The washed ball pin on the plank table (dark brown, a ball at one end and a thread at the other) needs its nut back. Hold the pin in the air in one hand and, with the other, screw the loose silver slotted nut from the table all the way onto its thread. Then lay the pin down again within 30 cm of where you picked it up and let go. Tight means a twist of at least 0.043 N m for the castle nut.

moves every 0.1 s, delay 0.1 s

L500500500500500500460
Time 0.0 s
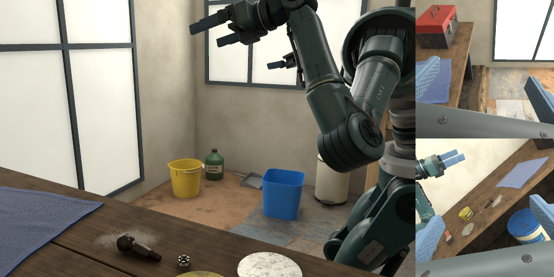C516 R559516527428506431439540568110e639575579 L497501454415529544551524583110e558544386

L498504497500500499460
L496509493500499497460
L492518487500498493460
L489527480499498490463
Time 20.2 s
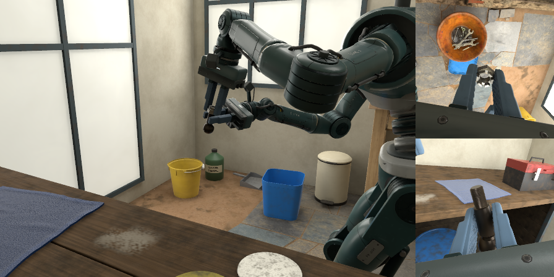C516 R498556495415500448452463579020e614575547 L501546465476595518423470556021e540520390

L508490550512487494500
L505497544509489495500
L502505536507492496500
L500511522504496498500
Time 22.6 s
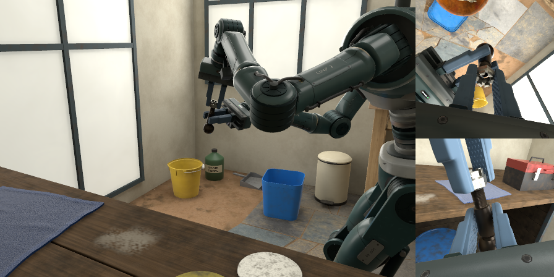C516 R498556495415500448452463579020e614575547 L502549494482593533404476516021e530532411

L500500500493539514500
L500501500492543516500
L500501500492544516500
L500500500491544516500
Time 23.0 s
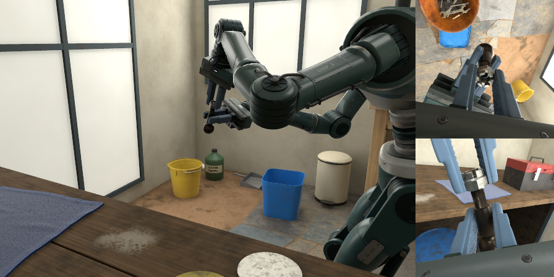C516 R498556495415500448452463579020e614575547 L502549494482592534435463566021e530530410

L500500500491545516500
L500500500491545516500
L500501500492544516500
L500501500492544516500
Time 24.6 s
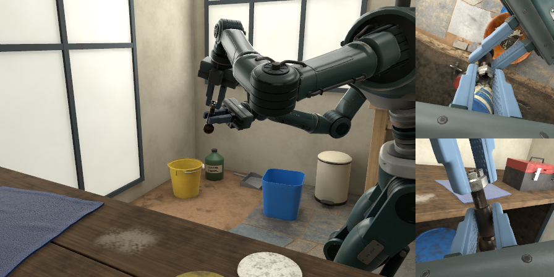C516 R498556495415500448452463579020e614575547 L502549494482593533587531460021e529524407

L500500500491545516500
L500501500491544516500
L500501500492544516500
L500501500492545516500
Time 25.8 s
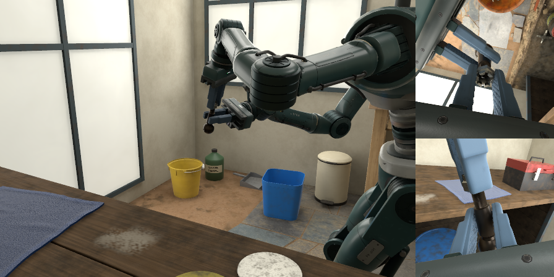C516 R498556495415500448452463579020e614575547 L502549494482593533439516422021e529521406

hold
hold
L500501500500500500512
hold
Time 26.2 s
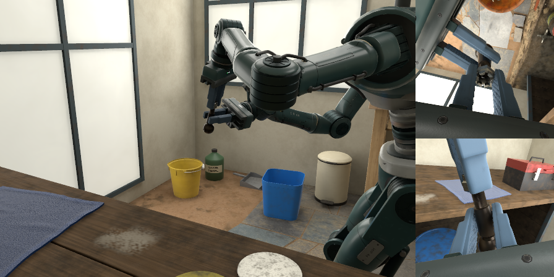C516 R498556495415500448452463579020e614575547 L502549494482593533439516423021e529521406

hold
hold
L500500500500497499500
L500500500503483494500
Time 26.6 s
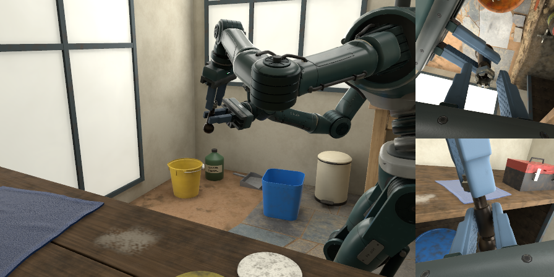C516 R498555495415500448452463579020e614575547 L502549494482593533439516423033e529521406

L501499501506468488500
L501499500509456484500
L500500500510449482500e500500501
L500500500510447481500
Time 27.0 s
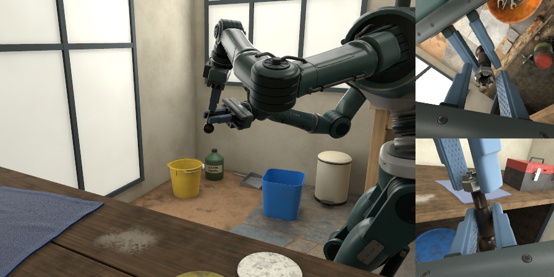C516 R498556495415500448452463579020e614575547 L502549494482593533487531406033e529522406

L500500500510447481500
L500500500510447481500
L500500500510447481500
L500499500510447481500
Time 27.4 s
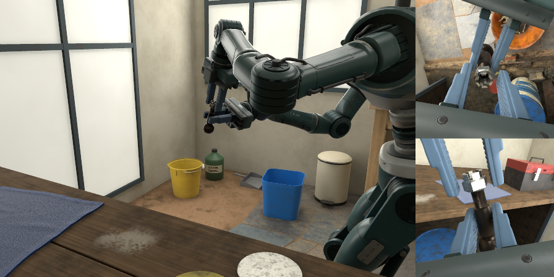C516 R498556495415500448452463579020e614575547 L502549494483593533564536432033e529523407

L500499500510447481500
L500500500510447481500
L500500500510447481500
L500500500510447481500
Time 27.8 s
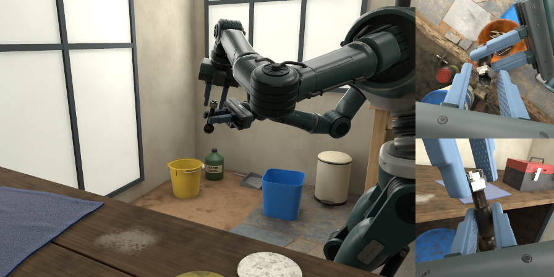C516 R498556495415500448452463579020e614575547 L502549494483593533598517503033e529524407

L500500500510447481500
L501500500510447481500
L501500500510447480500
L500500500510447481500
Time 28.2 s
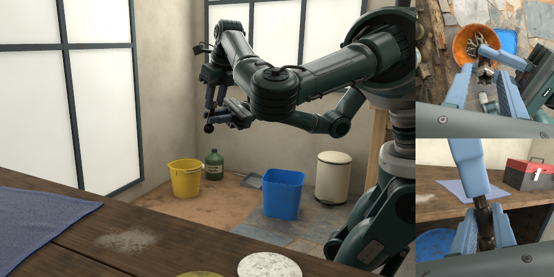C516 R498556495415500448452463579020e614575547 L502549494483593534569487571033e529526408

L500500500509447481500
L500500500509447481500
L500500500510447481500
L500500500510446480500
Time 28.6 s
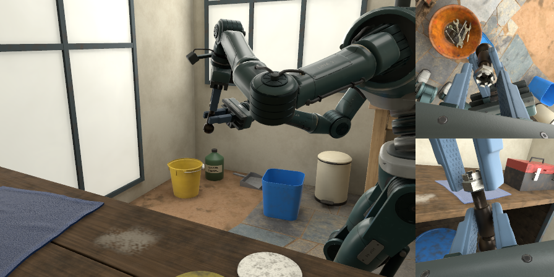C516 R498556495415500448452463579020e614575547 L502549494483593533494465594033e529528409

L500500500510447481500
L500500500510447481500
L500500500509448481500
L500500500509451482500
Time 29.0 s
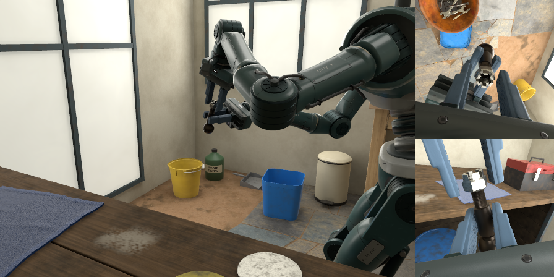C516 R498556495415500448452463579020e614575547 L502549494483593534423466554033e530531410

L500500500508459485500e500502501
L501500500504475491500
L500499500501491497500
hold
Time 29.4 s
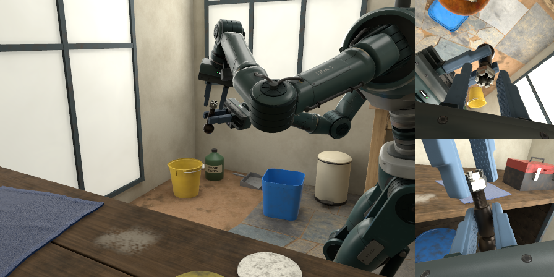C516 R498556495415500448452463579020e614575547 L502549494483593533403479508033e530532411

hold
L500500500500500500467
hold
hold
hold
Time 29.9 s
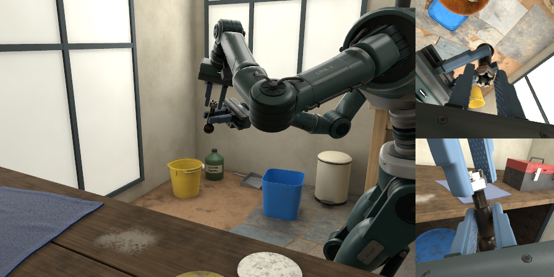C516 R498556495415500448452463579020e614575546 L502549494483593533403479508022e530532411

hold
hold
L500500500500503501500
L500500500497520507500
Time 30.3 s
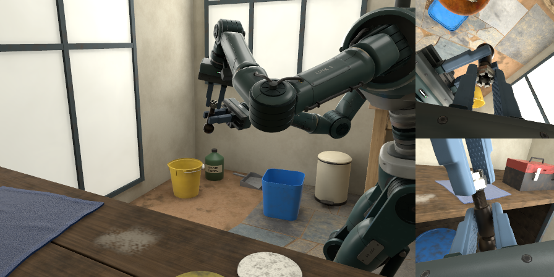C516 R498556495415500448452463579020e614575546 L502549494483593533403479509021e530532411

L501500499493539514500
L501500500491549518500
L500500500490552519500
L500500500490554519500
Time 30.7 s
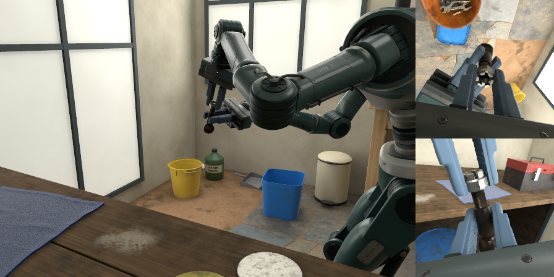C516 R498556495415500448452463579020e614575546 L502549494483593533428465560021e530531410

L500500500491553519500
L501500500491553519500
L501500500490553519500
L501500500490553519500
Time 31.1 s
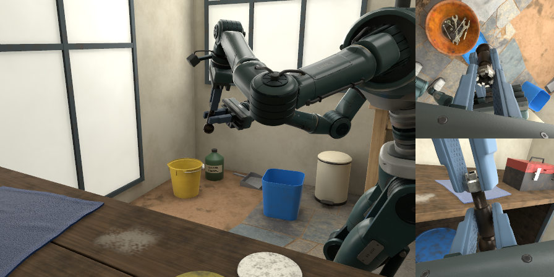C516 R498556495415500448452463579020e614575546 L502549494483593534502466594021e529528409

L500500500490554519500
L500500500490554519500
L500500500490554519500
L501500500490553519500
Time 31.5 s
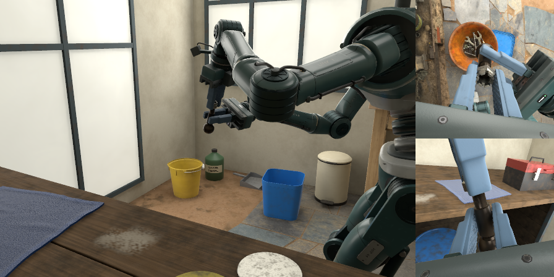C516 R498556495415500448452463579020e614575546 L502549494483593533575491566021e529526408

L501500500491552518500
L501500500490554519500
L500500500490553518500
L501500500490553518500
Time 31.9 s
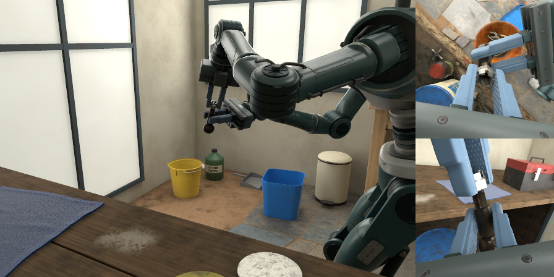C516 R498556495415500448452463579020e614575547 L502549494482593533598521494021e529525407

L501500500490553518500
L501500500490554519500
L501500500490554519500
L501500500490553519500
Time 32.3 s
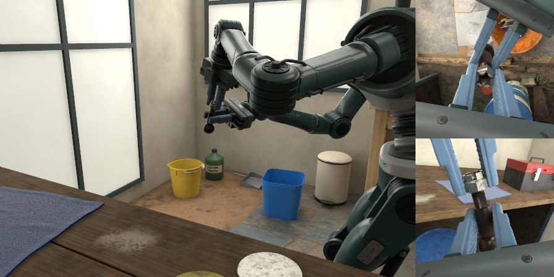C516 R498556495415500448452463579020e614575547 L502549494483593533557537426021e529523407

L500500500490553519500
L500500500490553518500
L500500500490553519500e500493498
L501500500490552518500
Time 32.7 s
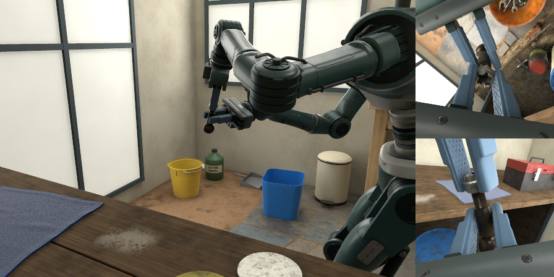C516 R498556495415500448452463579020e614575547 L502549494483593533479530407021e529522406

L501500500491548517512
L501501500494530510500
L500500499498511504500
hold
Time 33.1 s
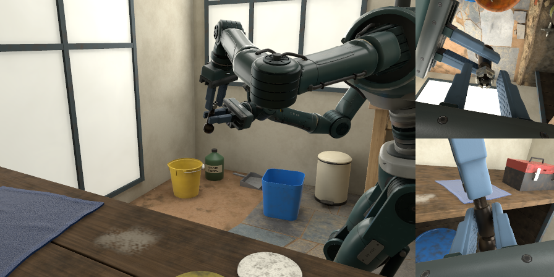C516 R498556495415500448452463579020e614575547 L502550494483593533429512431033e529520406

L500499500501496499500
L500500500503480493500
L500500500507461486500
L500500500509450482500
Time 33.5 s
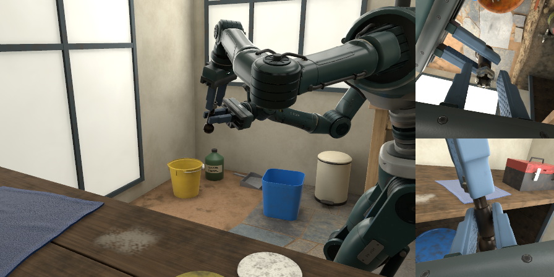C516 R498556495415500448452463579020e614575547 L502550494483593533444518419033e529520406

L500500500510447481500
L500500500510447481500
L500500500510447481500
L500499500510447481500
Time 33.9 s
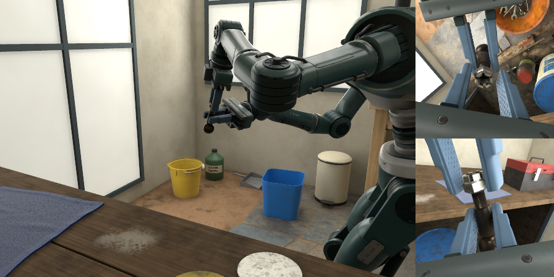C516 R498556495415500448452463579020e614575547 L502550494483593533521537409033e529522406

L500500500510448481500
L500500500510447481500
L500500500510446481500
L501500500509446480500
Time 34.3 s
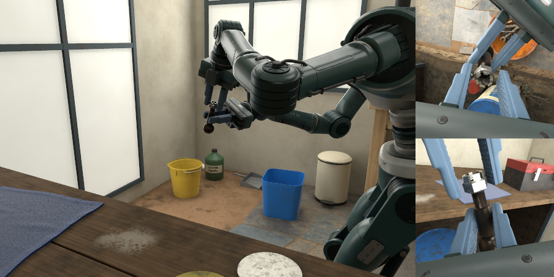C516 R498556495415500448452463579020e614575547 L502549494483593534585531458033e529523407

L501500500509447480500
L500500500510447481500
L500500500510447482500
L500500500510446481500
